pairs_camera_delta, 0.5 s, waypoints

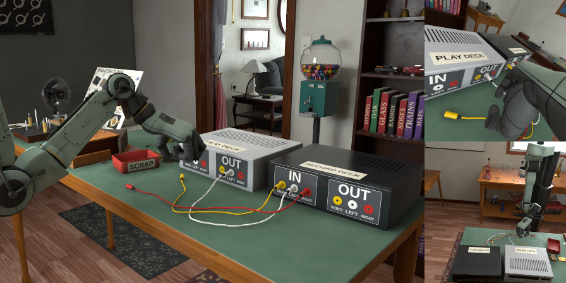R -76 58 1045, 15 88 44, 97 -6 -22, 8, tips 22 37 128, 23 77 130, 8 52 89, -13 49 80. Base. Camera 405, -1 -97 -26

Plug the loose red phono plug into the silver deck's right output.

position x=-88 y=+5 z=-3 rotation rx=+0.3 ry=-34.4 rz=-5.1 grip=+1 thumb thumb_x=+0 thumb_y=+0 thumb_z=+0 index index_x=+0 index_y=+0 index_z=+0 middle middle_x=+0 middle_y=+0 middle_z=+0 ring ring_x=+0 ring_y=+0 ring_z=+0 | base forward=+0 left=+0 turn_left=+0.0
